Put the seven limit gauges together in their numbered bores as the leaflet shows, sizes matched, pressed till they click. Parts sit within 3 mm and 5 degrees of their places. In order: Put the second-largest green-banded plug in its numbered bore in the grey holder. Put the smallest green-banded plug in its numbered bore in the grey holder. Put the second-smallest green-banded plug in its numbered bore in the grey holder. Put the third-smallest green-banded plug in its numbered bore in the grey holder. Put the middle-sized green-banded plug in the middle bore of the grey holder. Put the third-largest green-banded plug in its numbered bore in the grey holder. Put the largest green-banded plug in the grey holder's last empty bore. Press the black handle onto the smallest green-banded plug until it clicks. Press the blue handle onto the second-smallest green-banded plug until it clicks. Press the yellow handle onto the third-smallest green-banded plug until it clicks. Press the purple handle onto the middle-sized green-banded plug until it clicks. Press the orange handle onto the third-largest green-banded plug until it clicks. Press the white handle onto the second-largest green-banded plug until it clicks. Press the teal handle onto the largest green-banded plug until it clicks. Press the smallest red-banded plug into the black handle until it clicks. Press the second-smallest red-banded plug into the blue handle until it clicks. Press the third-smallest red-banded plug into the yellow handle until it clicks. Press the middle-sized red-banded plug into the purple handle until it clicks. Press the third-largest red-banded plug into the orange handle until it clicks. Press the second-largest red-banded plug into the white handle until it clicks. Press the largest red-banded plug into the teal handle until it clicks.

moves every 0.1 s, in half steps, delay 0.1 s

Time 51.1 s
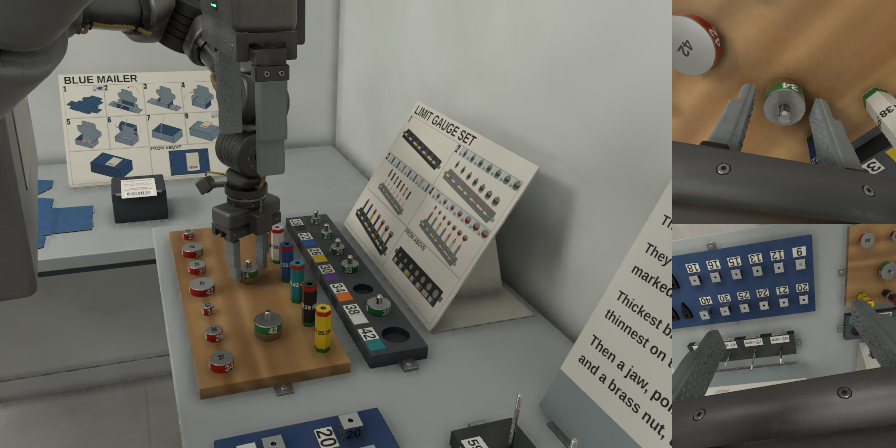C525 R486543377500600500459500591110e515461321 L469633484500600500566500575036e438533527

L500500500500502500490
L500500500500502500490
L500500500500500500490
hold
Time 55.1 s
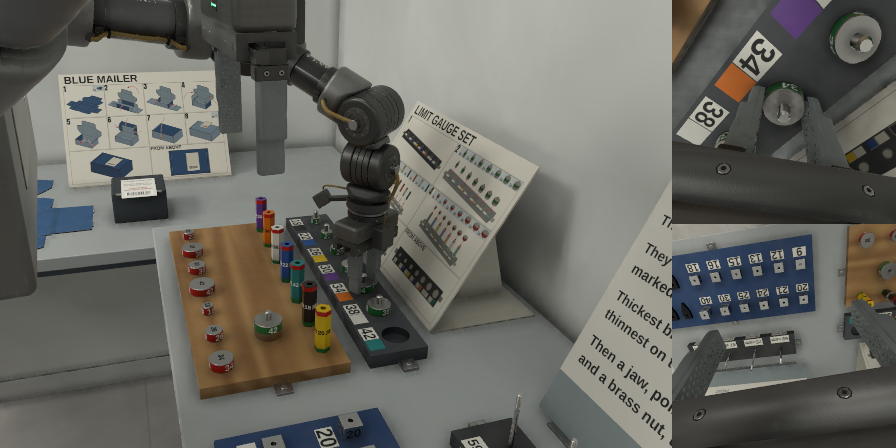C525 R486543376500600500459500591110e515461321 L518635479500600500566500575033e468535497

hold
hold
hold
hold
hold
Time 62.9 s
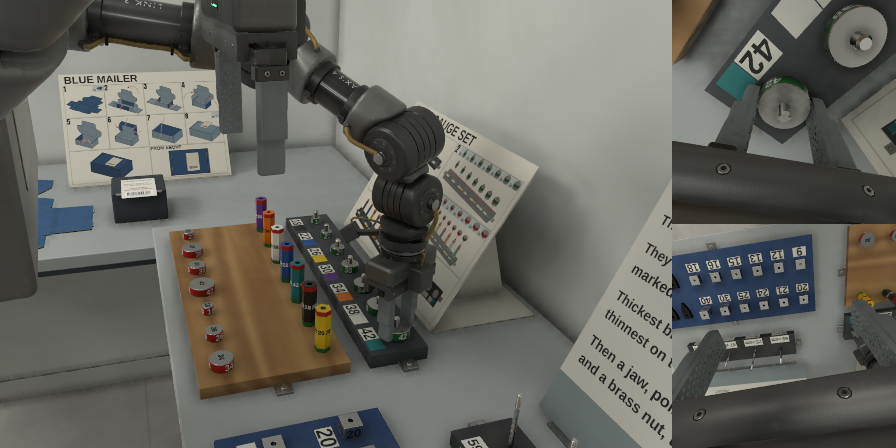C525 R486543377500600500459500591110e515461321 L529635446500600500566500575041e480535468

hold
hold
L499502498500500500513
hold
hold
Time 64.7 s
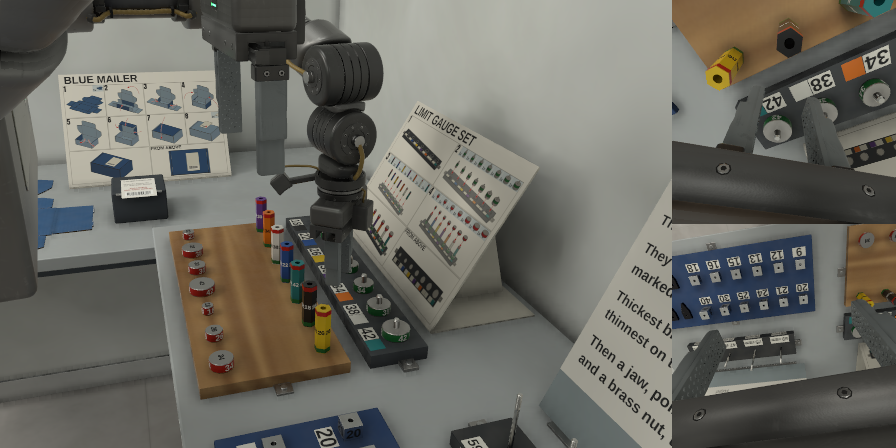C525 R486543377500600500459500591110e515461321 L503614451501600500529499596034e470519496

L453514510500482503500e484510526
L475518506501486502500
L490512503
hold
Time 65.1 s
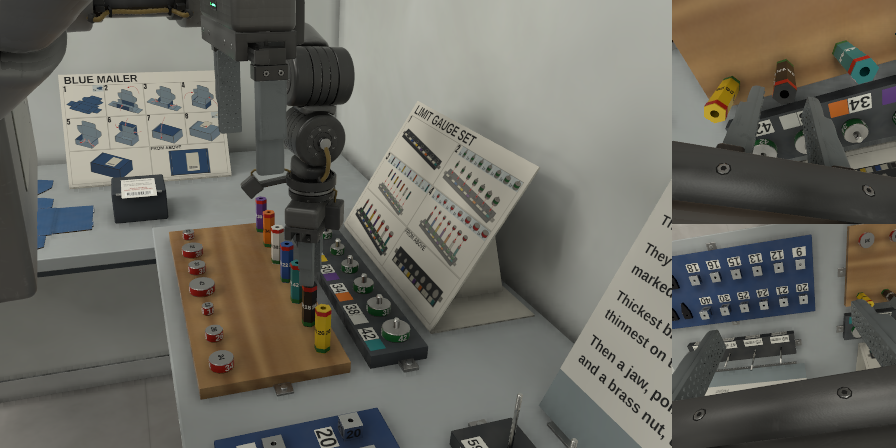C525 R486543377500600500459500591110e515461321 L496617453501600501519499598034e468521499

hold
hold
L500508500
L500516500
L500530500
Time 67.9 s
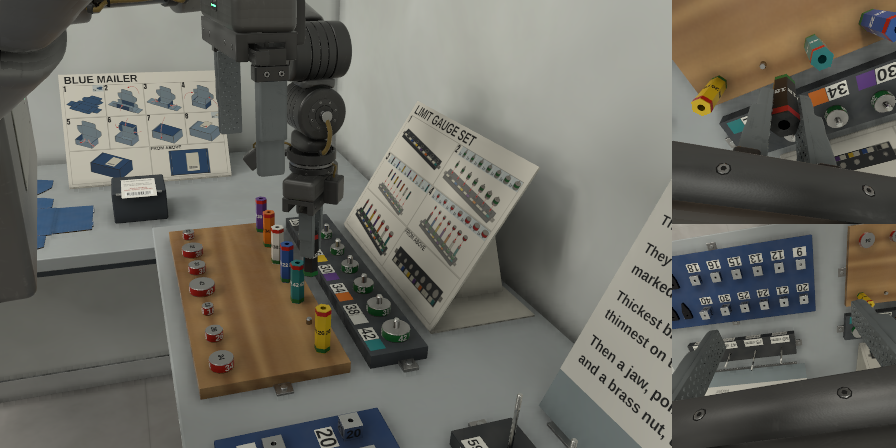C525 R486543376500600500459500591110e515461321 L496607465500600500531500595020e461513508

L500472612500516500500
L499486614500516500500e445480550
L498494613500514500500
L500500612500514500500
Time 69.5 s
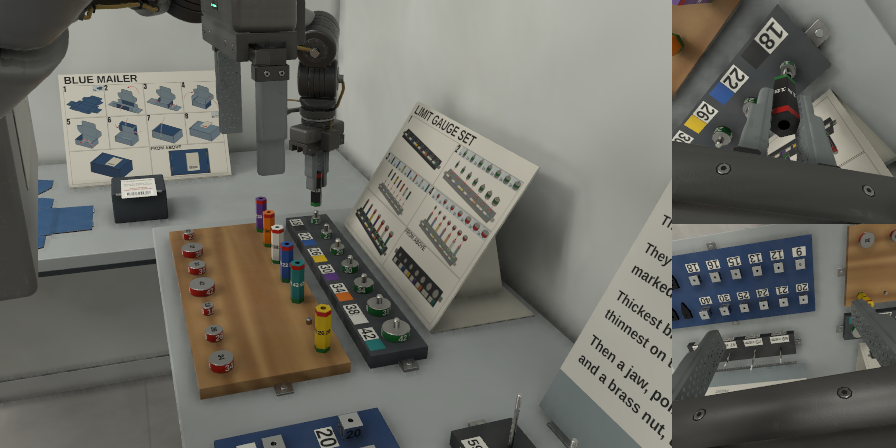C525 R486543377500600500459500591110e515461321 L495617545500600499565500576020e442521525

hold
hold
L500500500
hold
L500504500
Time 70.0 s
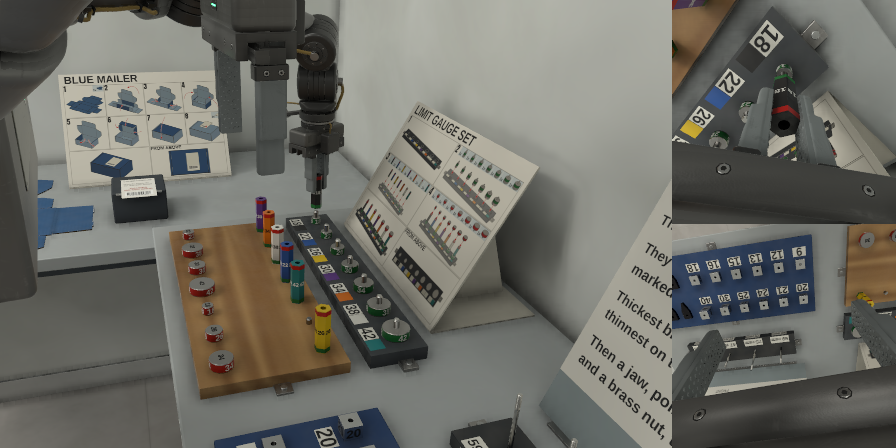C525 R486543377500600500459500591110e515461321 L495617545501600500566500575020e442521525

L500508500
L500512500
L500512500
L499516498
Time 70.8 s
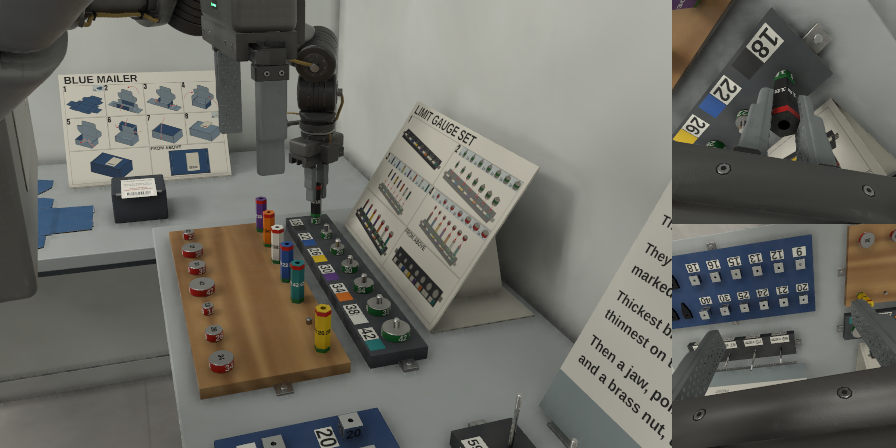C525 R486543377500600500459500591110e515461321 L495623545501600500566500575020e443525524

L500520500
L500522500
L500520500
hold
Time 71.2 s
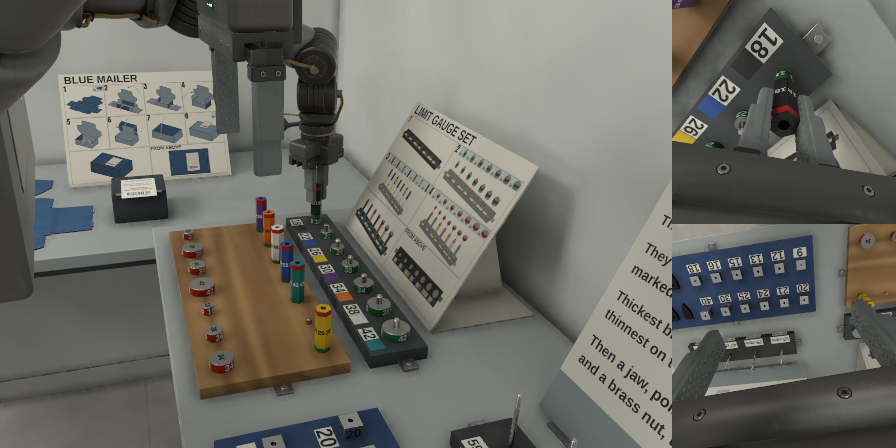C525 R486543376500600500459500591110e515461321 L495623545501600500566499575020e444526524

hold
L498510501
L498504501498500501512
L498502501
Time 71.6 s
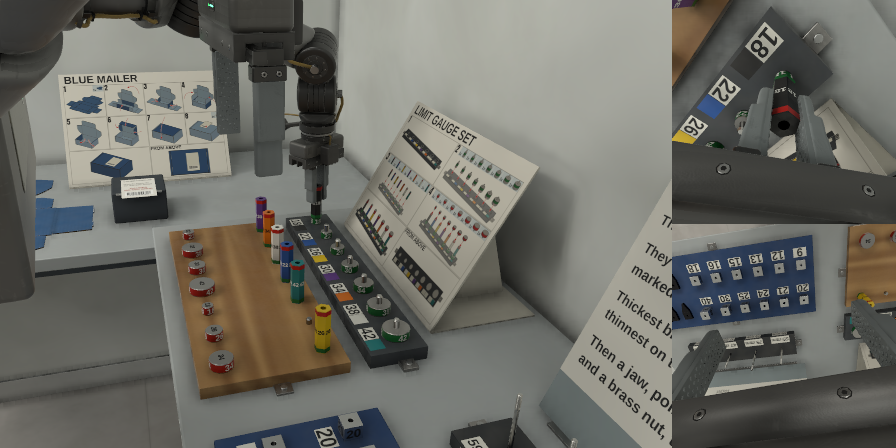C525 R486543376500600500459500591110e515461321 L495623545501600500566500575020e443526524

hold
hold
hold
hold
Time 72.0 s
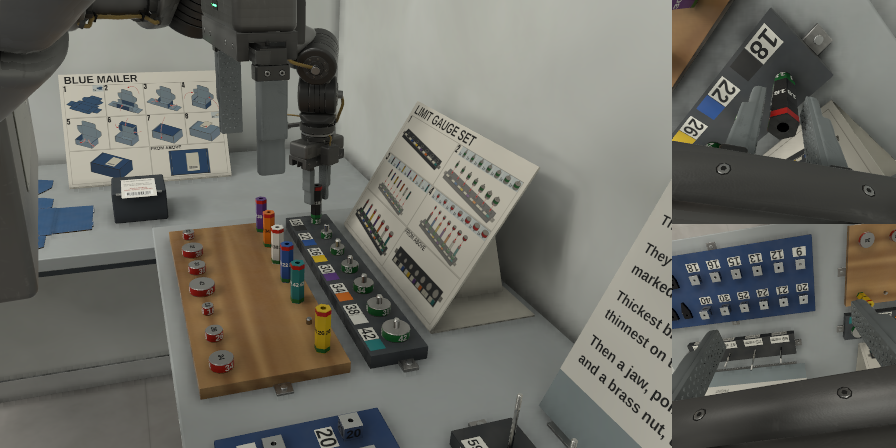C525 R486543377500600500459500591110e515461321 L495623545500600500566500575032e443526524

hold
hold
L500478500
L499452498
L499424488500496500500
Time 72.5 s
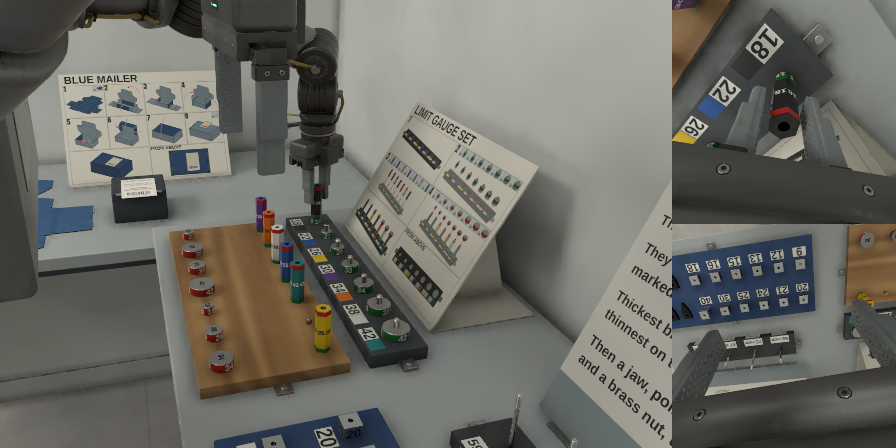C525 R486543377500600500459500591110e515461321 L495621545500600500566500575032e442523525

L494414475500490500503
L491420447500484500500
L486442426501480502500e471456514
L485466407500478503500
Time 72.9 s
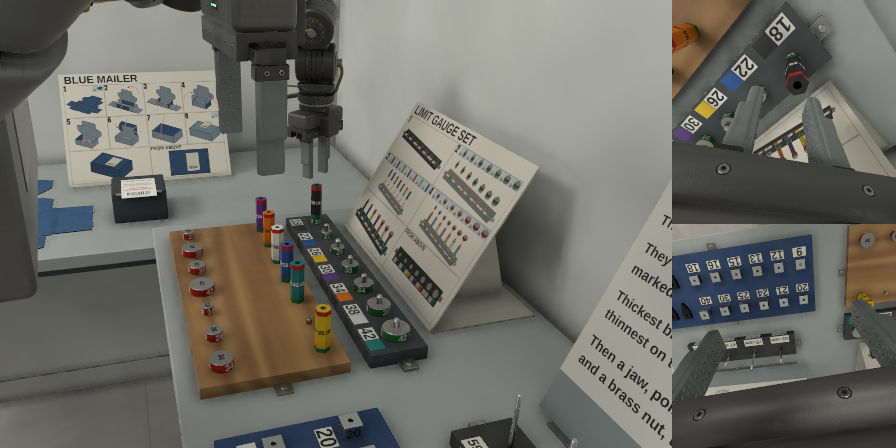C525 R486543376500600500459500591110e515461321 L494605537501600500559499580035e436513528

L483486401498478501500
L482502397498478501500
L482512397498478501500e504508499
L482522397498478501500e517498490
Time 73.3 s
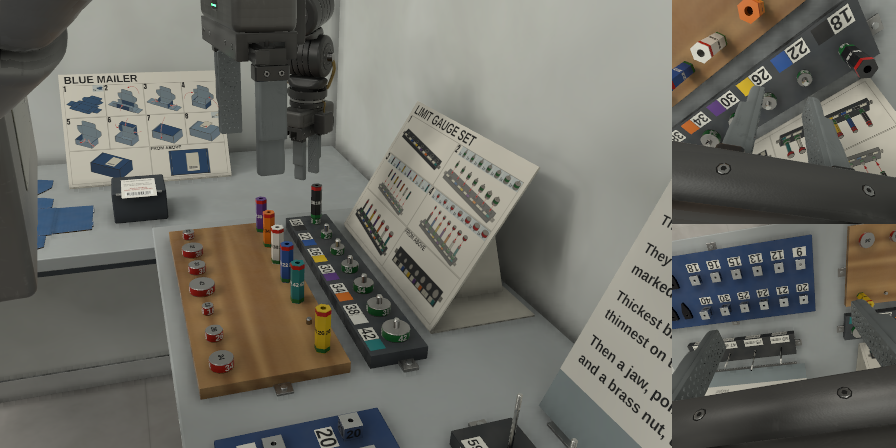C525 R486543376500600500459500591110e515461321 L490602517500600500546499589035e435512529

L481528400498478501500e527498483
L483536401498478501500
L485538407500478500500
L485542422500480500500
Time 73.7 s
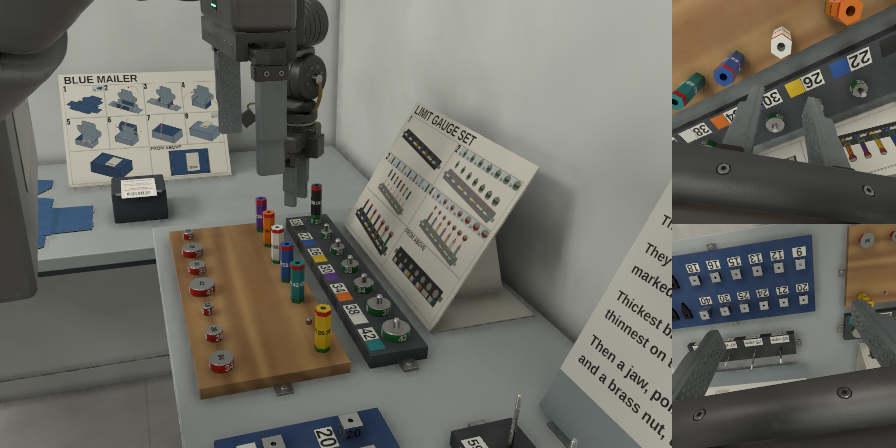C525 R486543376500600500459500591110e514461321 L487608497500600500531500595035e441514525

L489540441499482498500
L493534463497486500500
L496526481498492501500
L498514494500496500500
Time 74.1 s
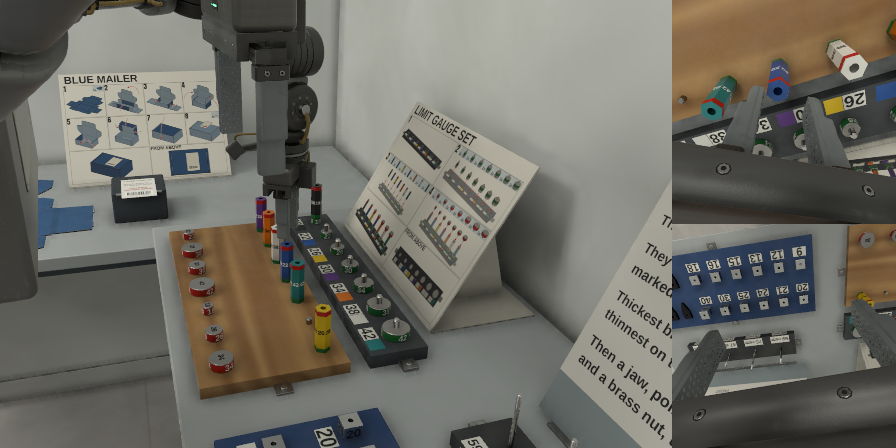C525 R486543377500600500459500591110e515461321 L485616486500600500520500598035e445520523

hold
hold
hold
L500512500
L500528500
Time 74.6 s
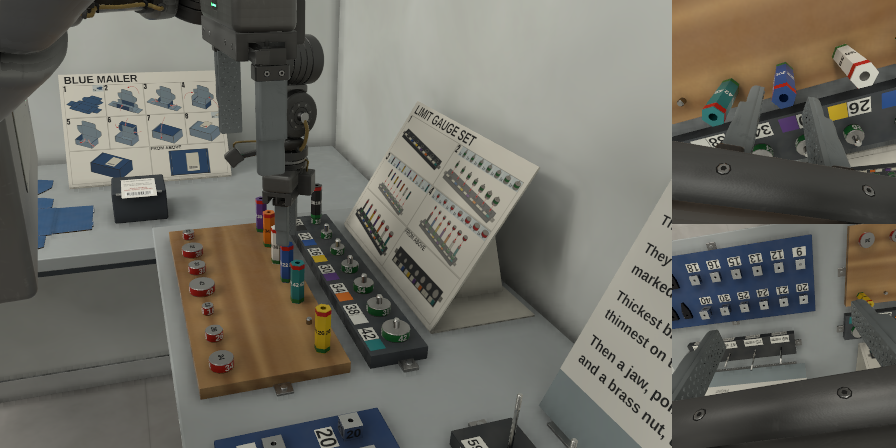C525 R486543376500600500459500591110e515461321 L485617486500600500519500598035e445521523

L500542500
L500546500
L500536500
L499520498
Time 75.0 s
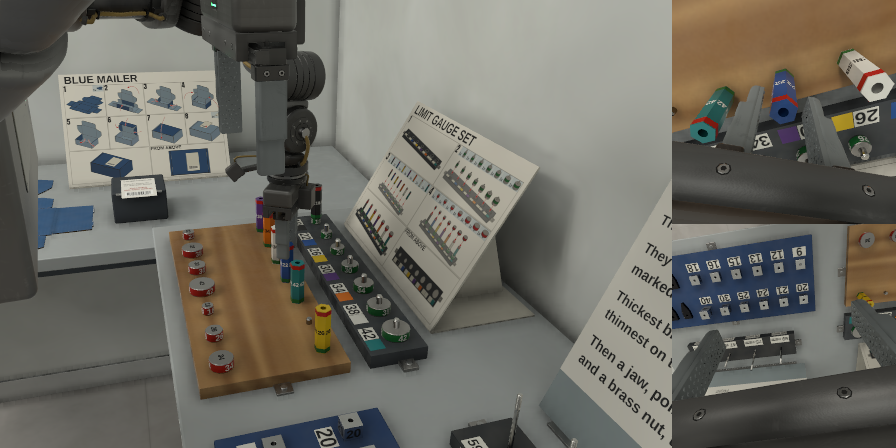C525 R486543377500600500459500591110e514461321 L485626486500600500519500598035e446527522

L499508498e503500498
hold
hold
L500500500500500500465
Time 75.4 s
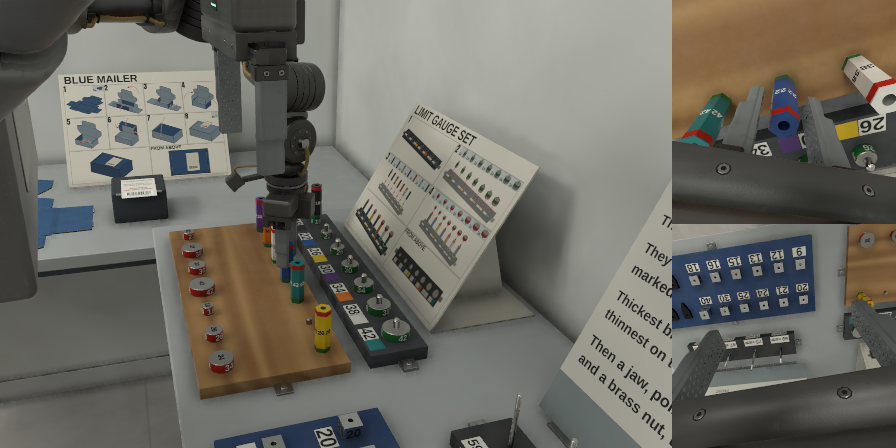C525 R486543376500600500459500591110e514461321 L485627486500600500519500598035e447527521

hold
hold
hold
hold
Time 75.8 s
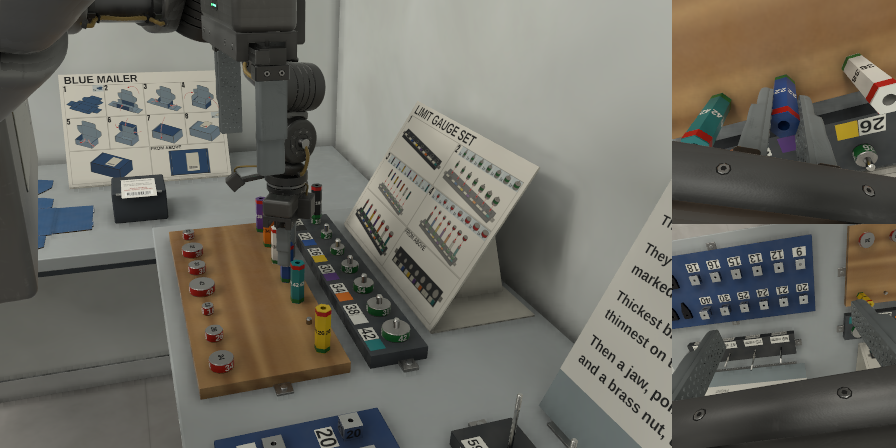C525 R486543376500600500459500591110e514461321 L485628486500600500519500598020e447527522

hold
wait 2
L500478500500506500500
L502456503500512500500
L512442526500518500500
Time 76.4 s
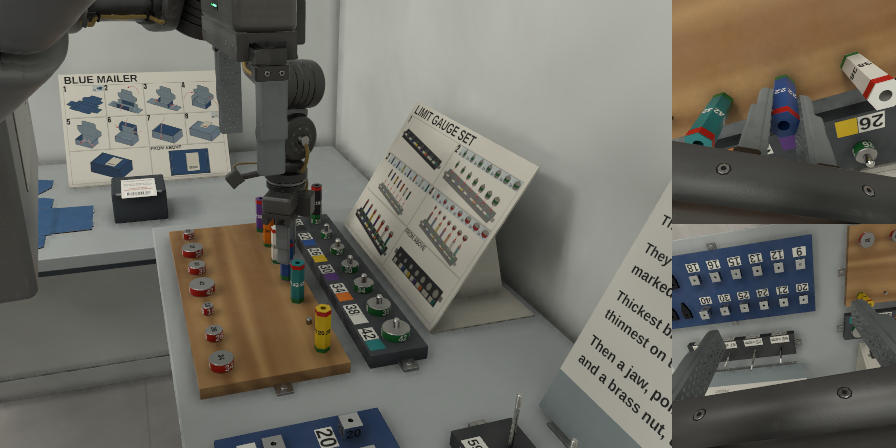C525 R486543377500600500459500591110e515461321 L485623486500600500523500597020e446524522

L520444555498524501500
L529454578498526501500
L532470588500526500500
L534482594502526499500e492478503
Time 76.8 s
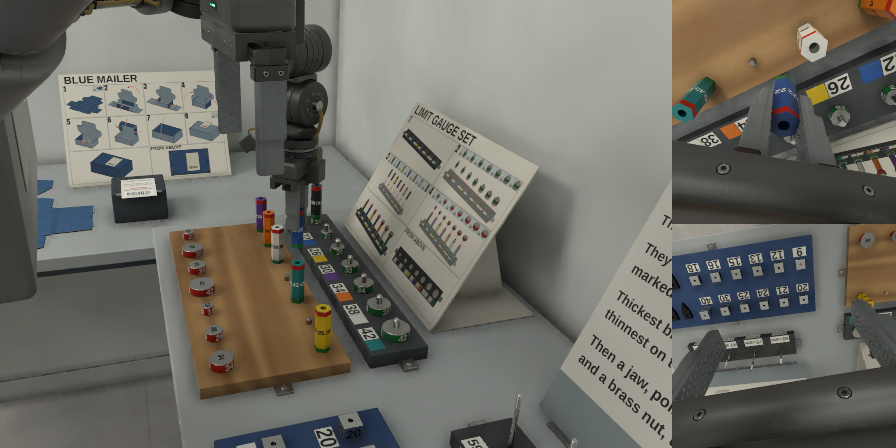C525 R486543376500600500459500591110e514461321 L490614500500600499540501592020e442518525

L535488593502526499500e498484501
L537494592502526499500e506490495
L533502590500526500500e515500489
L529512578502524499500e518508487
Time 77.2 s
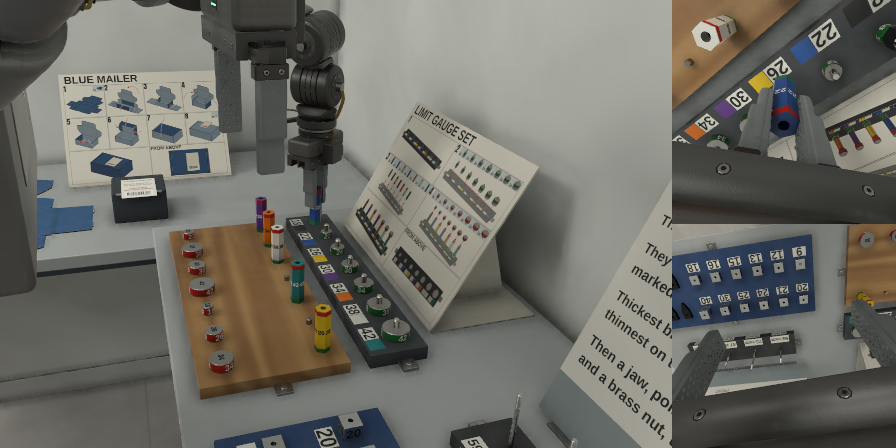C525 R486544376500600500459500591110e515461321 L497613519499600499556501583020e443516524

L525514561502520499500
L513522538502514499500
L507520520502510499500
hold
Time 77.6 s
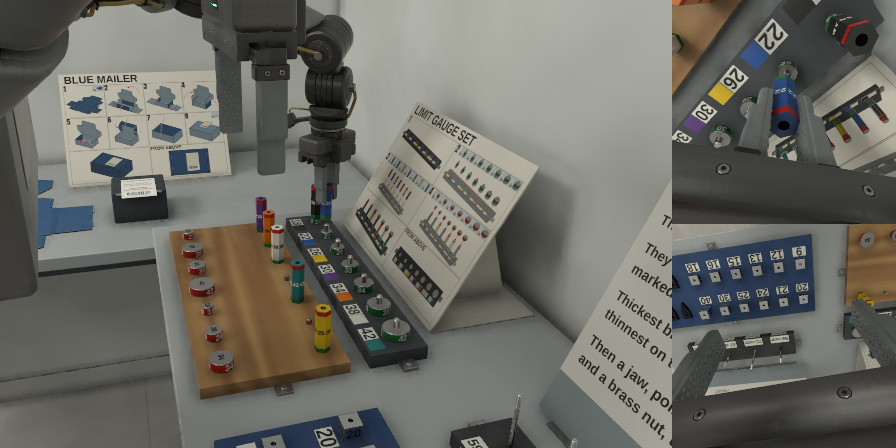C525 R486543377500600500459500591110e515461321 L501617528500600500565500576020e446518522

L501504502500502500500
hold
hold
L502502499
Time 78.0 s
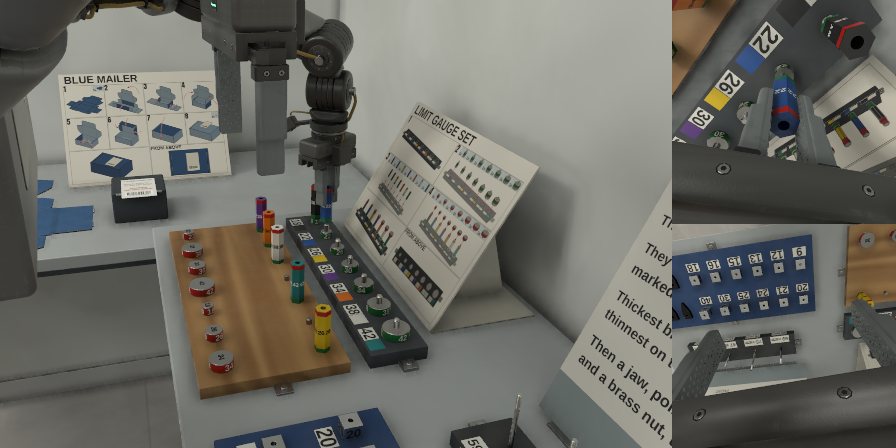C525 R486543377500600500459500591110e515461321 L501618528500600500566500575020e447519522

L500508500
L500512500
L500512500
L499516498
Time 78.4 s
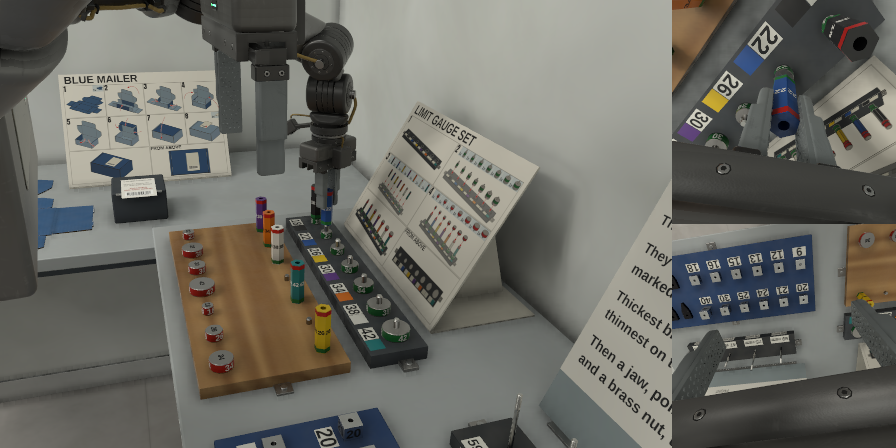C525 R486543377500600500459500591110e515461321 L501620529500600500566500575020e447520521

L499520498
L500520500
L500518500
L500516500
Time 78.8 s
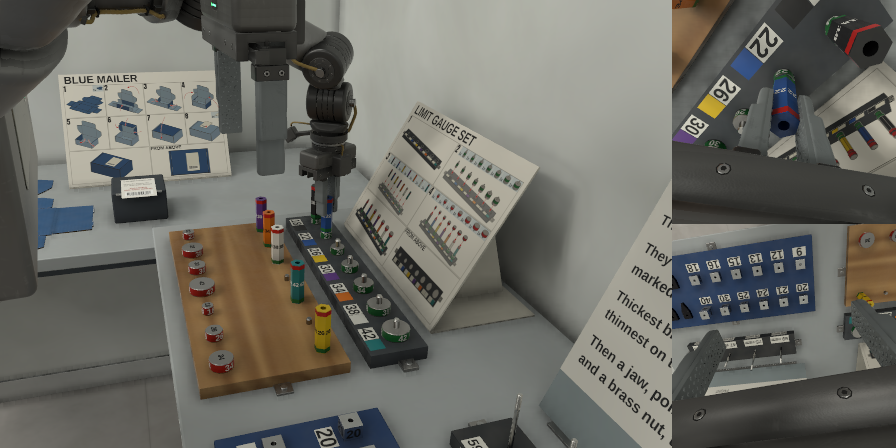C525 R486543376500600500459500591110e515461321 L501623528500600500566500575020e448523521

L498520501
L498522501
hold
hold
L498510501
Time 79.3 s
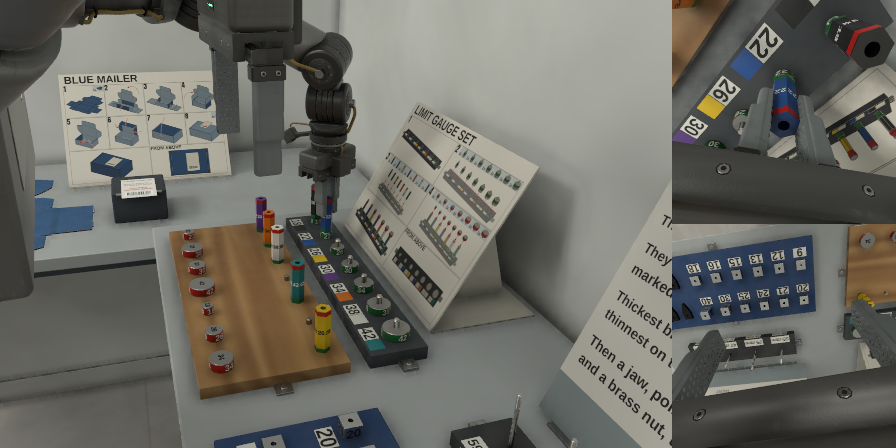C525 R486543376500600500459500591110e515461321 L501623528500600500566500575020e448523521

L498502501500500500512
L498500501
hold
hold
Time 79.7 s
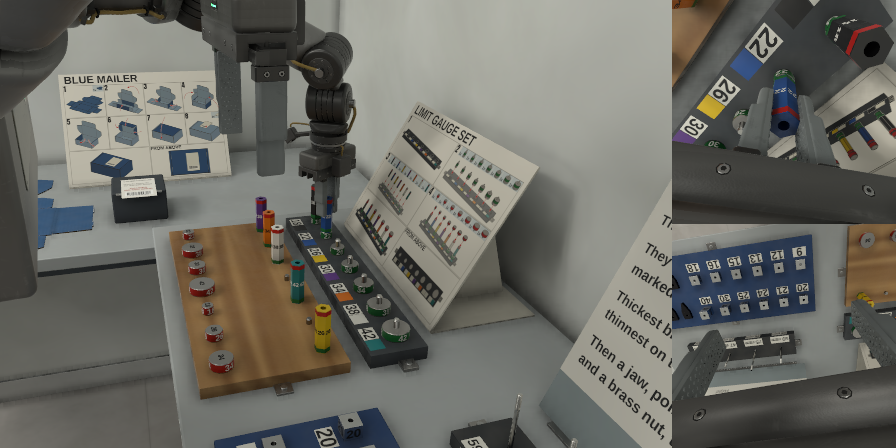C525 R486543377500600500459500591110e515461321 L501623529500600500566500575030e447523521

hold
hold
hold
hold
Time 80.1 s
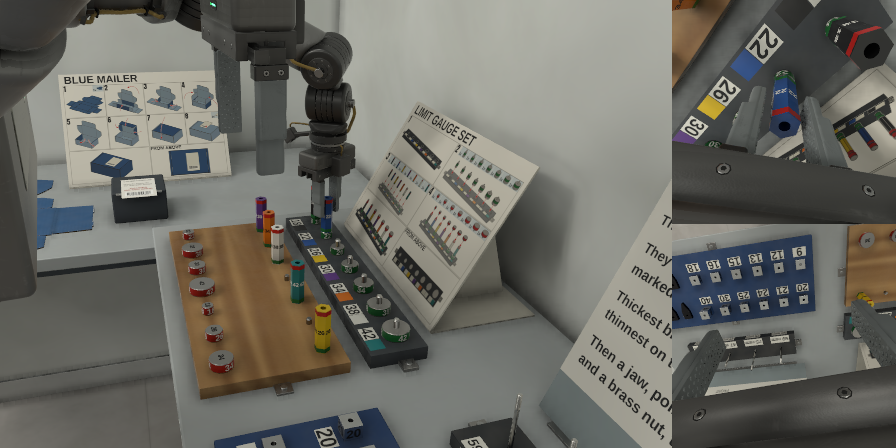C525 R486543376500600500459500591110e515461321 L501623528500600500566500575032e447523521

L500476500
L499450496
L502428479500496500500
L501426457500492500503e492450503
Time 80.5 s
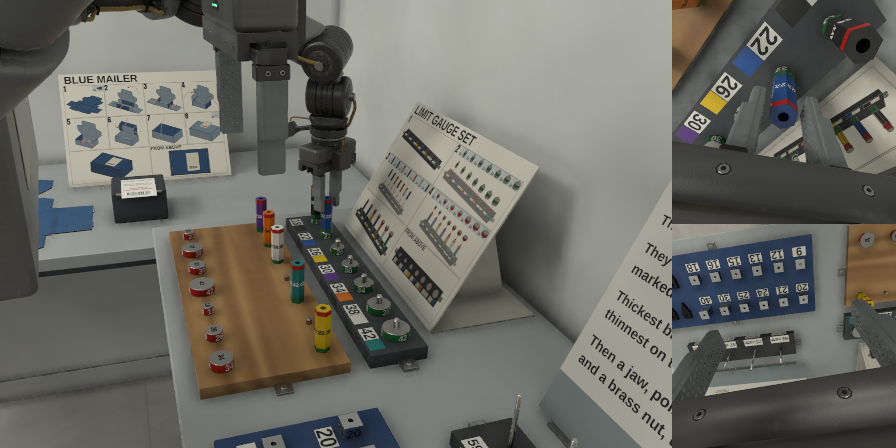C525 R486543377500600500459500591110e515461321 L501617528500600500565500576032e446517522

L501440427500488500500e498454497
L501464406498486501500
L500484391498484501500
L503488389500482500500
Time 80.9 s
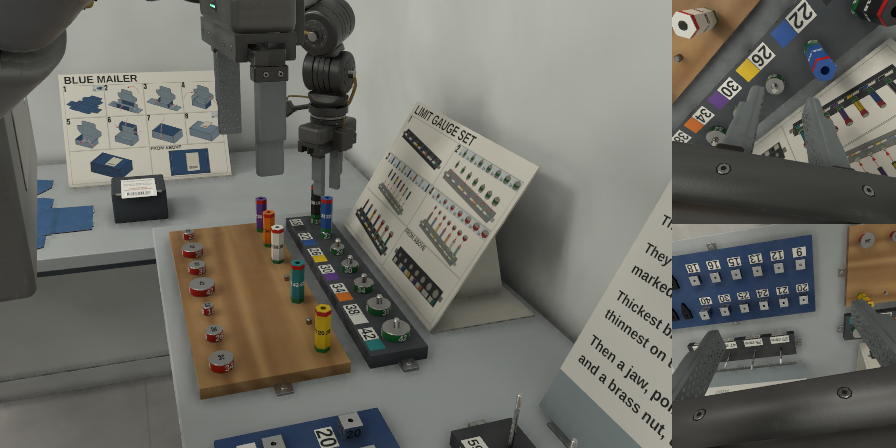C525 R486543376500600500459500591110e514461320 L501606512500600500559500581035e446511521

L501498386500482500500
L499500387498482501500
L500502388498484501500e543504461
L502504387498484501500e547504456
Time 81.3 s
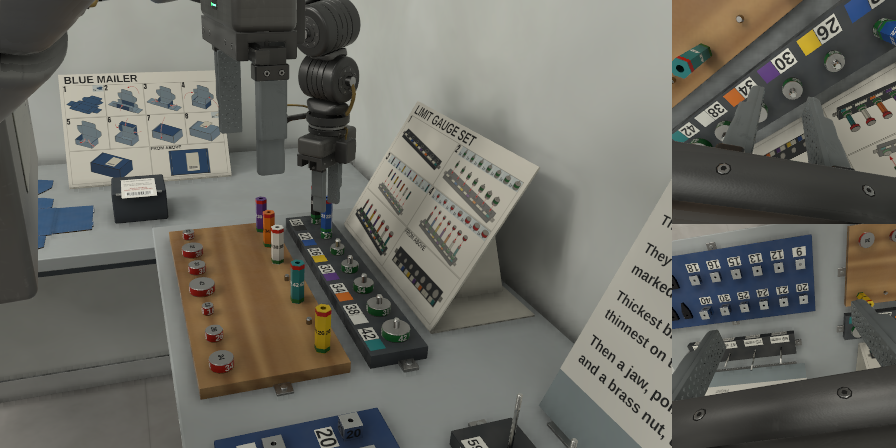C525 R486543377500600500459500591110e514461321 L501606489500600500548500588035e453512515

L500508388500484500500e547510453
L500512388500484500500e550516446
L500514388498484501500e553506434
L502514390498482501500e553498427
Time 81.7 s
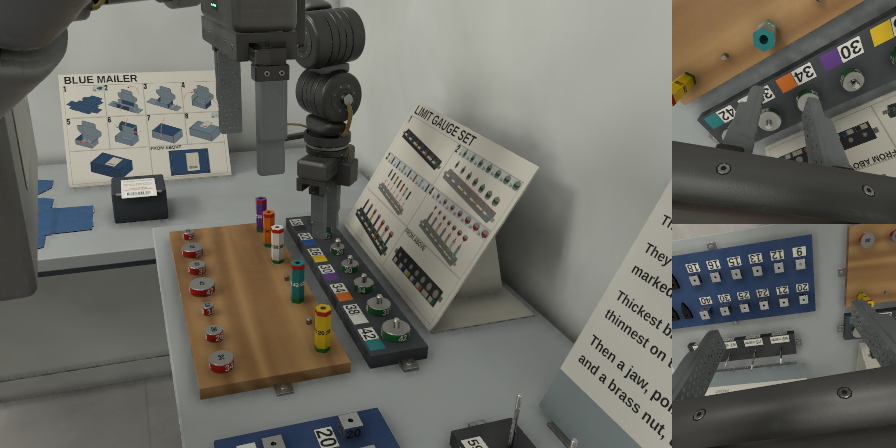C525 R486543376500600500459500591110e515461321 L502607467500600500537499593035e464514504

L500518391500482500500e550506426
L500524394500484500500e545520430
L500528408499486498500
L500530428500486500500
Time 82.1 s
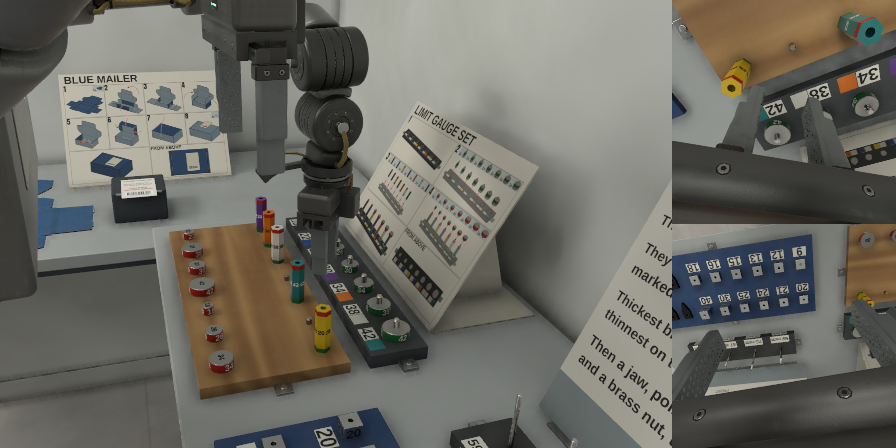C525 R486543376500600500459500591110e515461321 L502612444500600500526500597035e473517489

L501526457500490500500
L499522478498494501500
L500514493
hold
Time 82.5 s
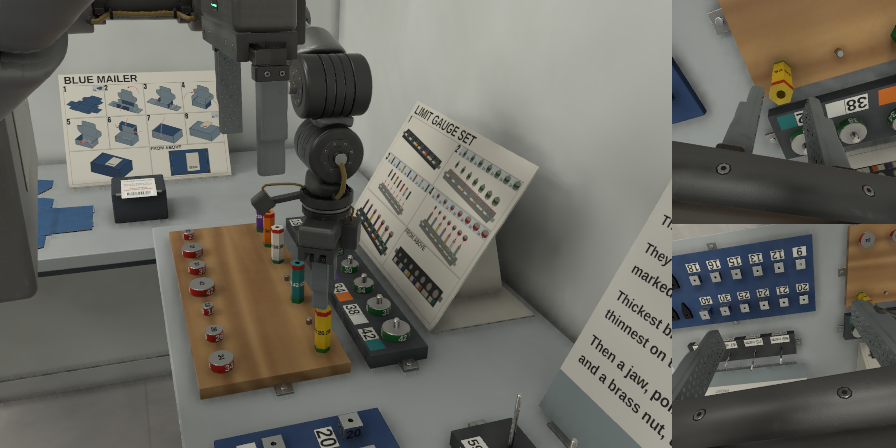C525 R486543376500600500459500591110e515461321 L502617436500600500519500598035e476522484

L500500500
hold
L500500500
L500512500
L500528500
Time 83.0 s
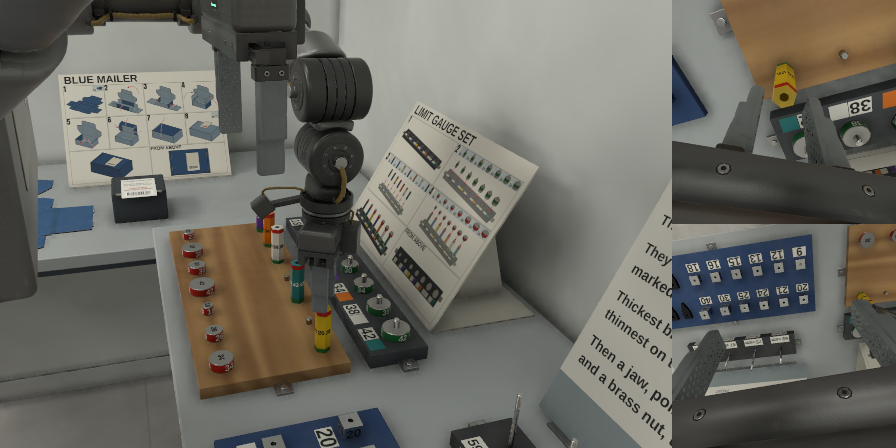C525 R486543376500600500459500591110e515461321 L502617436500600500520500598035e476522484

L500542500
L500546500
L498536501
L500520500500498497500
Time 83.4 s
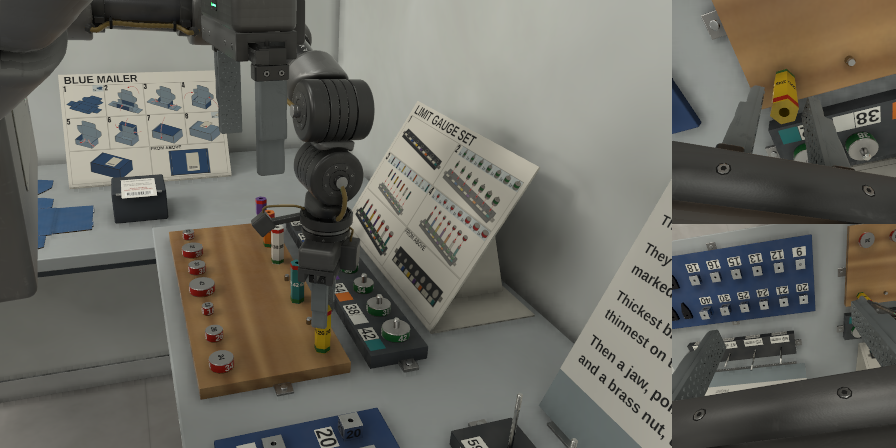C525 R486543377500600500459500591110e515461321 L502626436499600500520500598035e476529483

L500508500
L500502500500500500500
L498500501
L500500500500500500465
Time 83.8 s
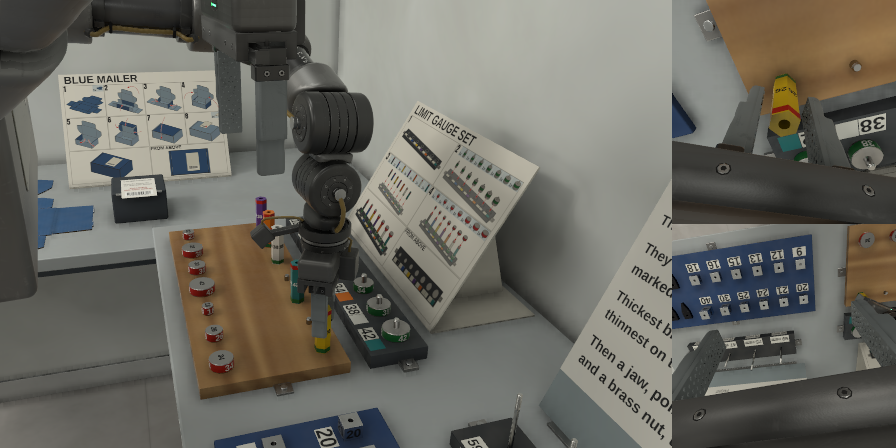C525 R486543376500600500459500591110e515461321 L502627436500600500519500598035e476530483

hold
hold
hold
hold
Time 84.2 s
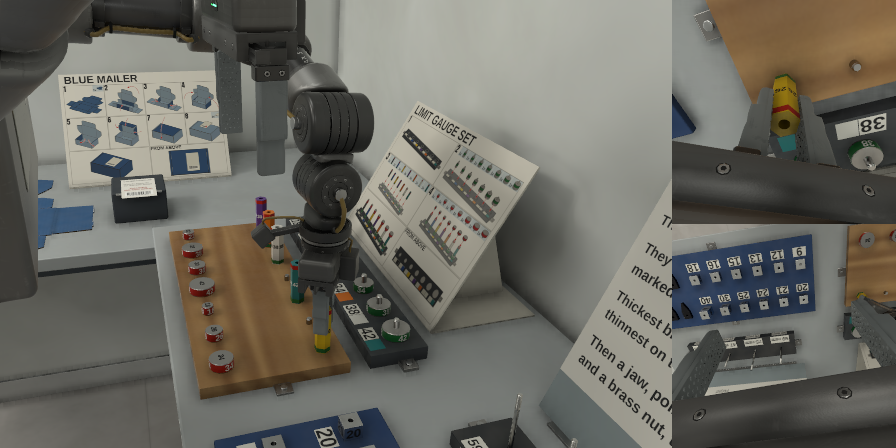C525 R486543376500600500459500591110e515461321 L502627436500600500519500598020e476530483

hold
L498476501500504500500e501476502
L500452507500510500500e500454507
L502444540500514500500
L503452575500516500500
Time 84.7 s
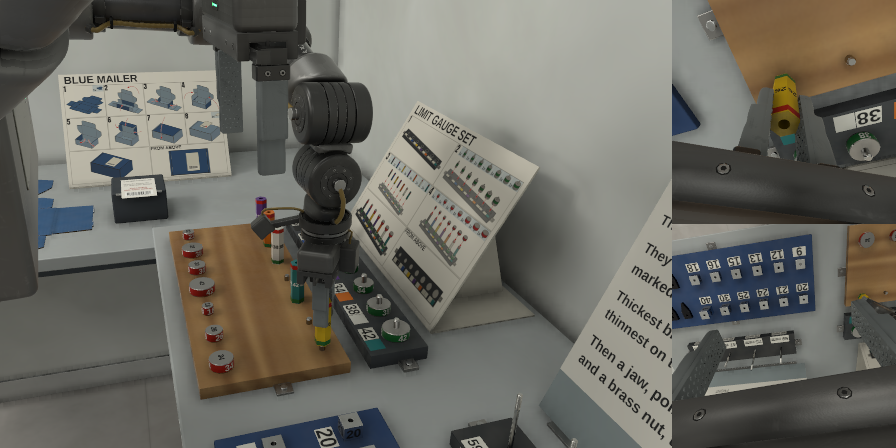C525 R486543376500600500459500591110e515461321 L502621437501600500523500597020e475523486

L506464600500518500500
L507474609500520500500
L507482611500520500500
L508486610500520500500
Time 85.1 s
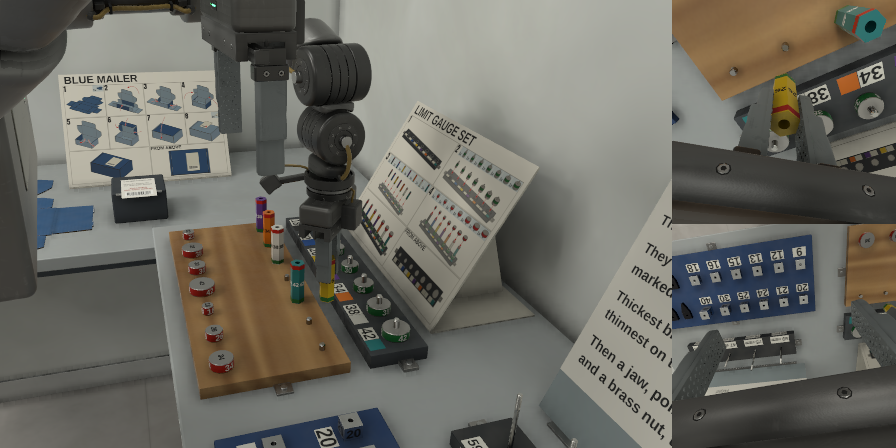C525 R486543377500600500459500591110e515461321 L503615458501600500536500593020e467517500

L507490609501518502500e460478551
L507492611501518502500e461478545
L507494611502520499500e462486543
L507498611502520499500e465494538
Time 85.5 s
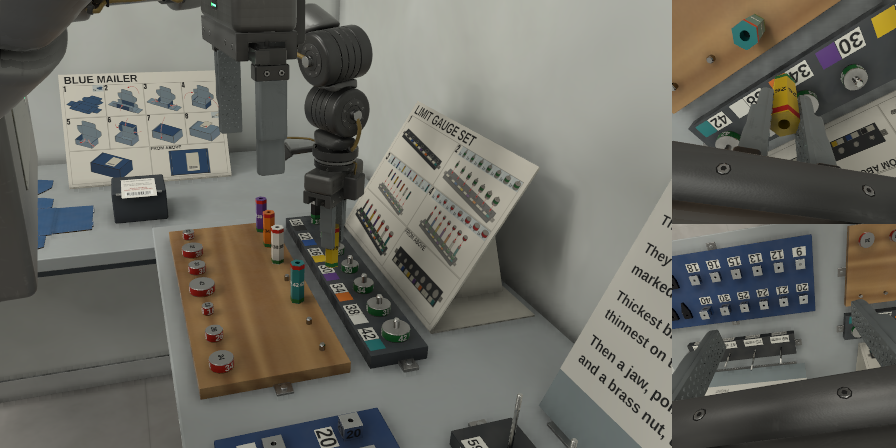C525 R486543376500600500459500591110e515461321 L505613480500600500548500588020e459513510

L507502611500518500500e471498531
L509506607500518500500e476500525
L505512592502518499500e483506517
L504516574502516499500e490514510
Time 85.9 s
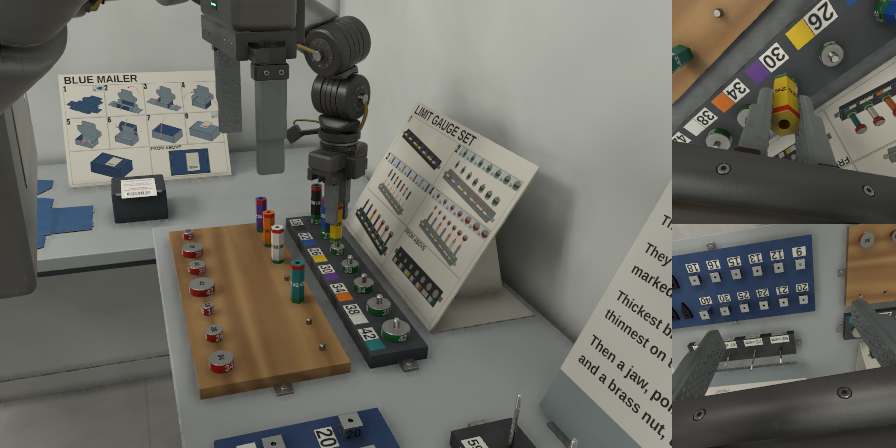C525 R486543377500600500459500591110e515461321 L506613502500600499560500580020e454513515

L504518549502512499500e493524508
L503516528
L500510510500502500500
L500504503
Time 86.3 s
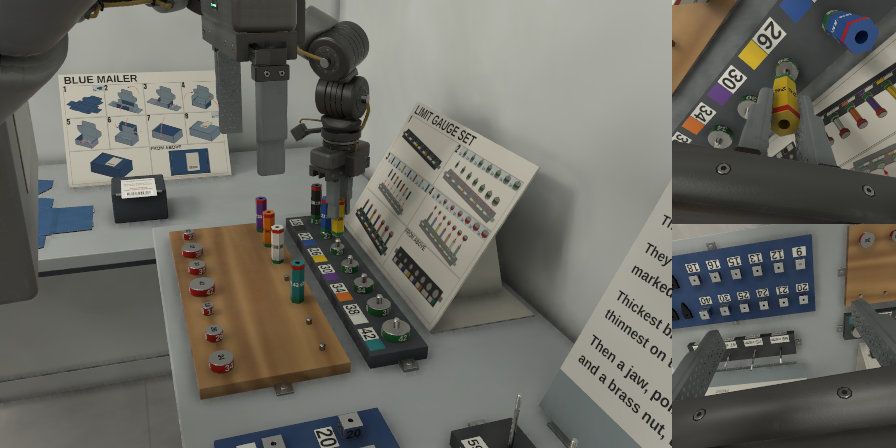C525 R486543377500600500459500591110e514461320 L507617512501600500565500576020e453517517

hold
hold
hold
L499504498500502500500
L499510498
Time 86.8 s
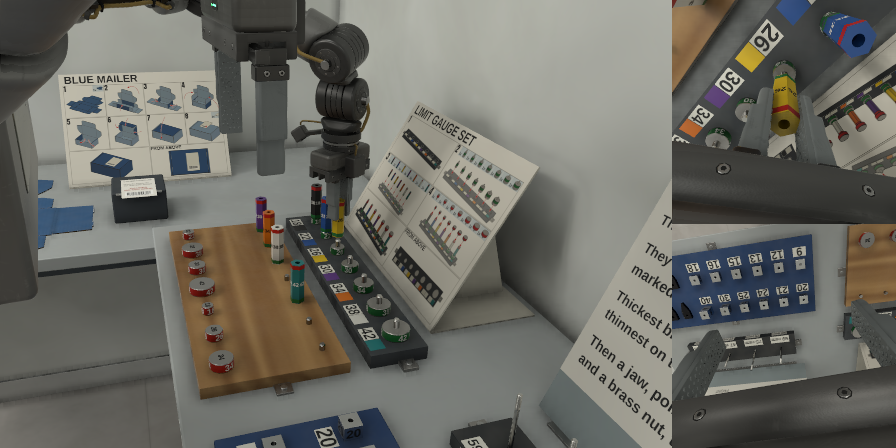C525 R486543376500600500459500591110e514461321 L507617512500600500565500576020e453517516

L500512500
L500512500
L500516500
L500520500
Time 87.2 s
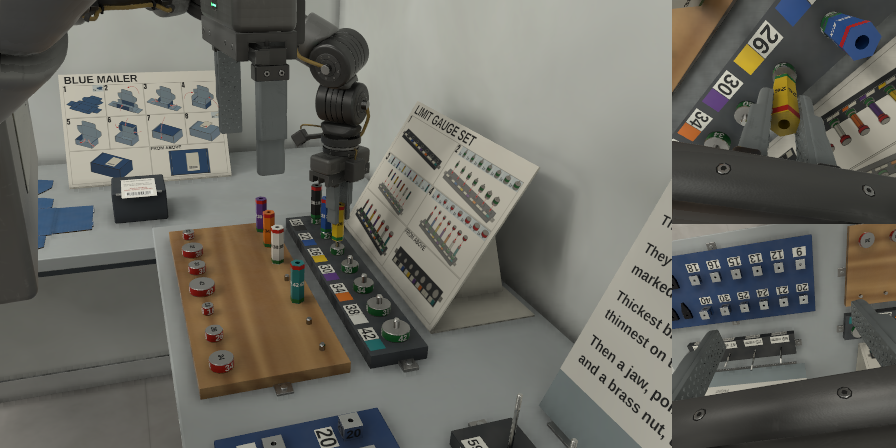C525 R486543377500600500459500591110e514461321 L507620512500600500566500575020e453519516

L502520499
L500518500
L499516498
L499520498
